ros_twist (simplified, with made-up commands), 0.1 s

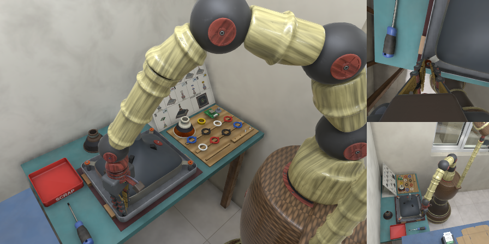R 505 332 70, 1 1 -100, 11 -99 -1, 15. Base. Camera 81 609 834, 45 -63 -63, -79 -61 5

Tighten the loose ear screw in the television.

twist: {linear: {x: 0.009, y: -0.014, z: 0.001}, angular: {x: -0.04, y: 0.02, z: 2.18}}
gripper: {position: 0.015}
cmd_vel: {linear: {x: 0.000, y: 0.000}, angular: {z: 0.00}}
